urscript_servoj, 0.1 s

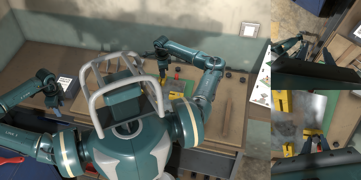R joints 83 42 -89 78 -94 86 -46, 546 -259 104, 0 0 -100, 99 -13 0, 29. L joints 130 63 -123 123 -73 84 128, 366 265 221, 0 0 -100, 96 -27 0, 48. Torso joints 488. Base. Camera -535 24 1280, 65 -8 -76, -22 -97 -9
servoj([1.4554, 0.7255, -1.5507, 1.3545, -1.6400, 1.4999, -0.8101]) # right
rq_move(188) # right
servoj([2.2655, 1.1002, -2.1387, 2.1511, -1.2813, 1.4676, 2.2424]) # left
rq_move(144) # left
set_torso([0.488])
set_base([0.000, 0.000, 0.0000])

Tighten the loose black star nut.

servoj([1.4441, 0.7307, -1.5347, 1.3601, -1.6490, 1.5042, -0.3313]) # right
rq_move(211) # right
servoj([2.2660, 1.1000, -2.1386, 2.1519, -1.2811, 1.4677, 2.2433]) # left
set_base([0.000, 0.000, -0.0003])
